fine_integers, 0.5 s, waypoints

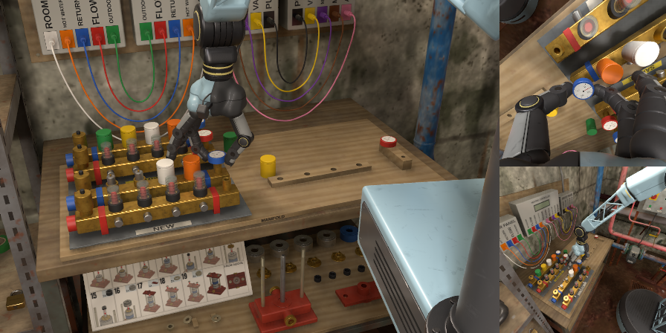R 694 384 106, 3 5 -100, 39 92 6, 32, tips 0 -28 175, 30 94 176, 0 27 177, -30 104 173. Camera -328 396 630, 88 -7 -48, -9 -100 -2
69370,38436,10574,6292,30594,865,3161,0,-2784,17453,3034,9443,17613,0,2707,17701,-3034,10392,17287

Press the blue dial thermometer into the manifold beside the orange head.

69349,38572,9004,6296,30639,843,1655,0,503,15942,3034,9427,17618,0,-2254,14947,-3034,10801,17023
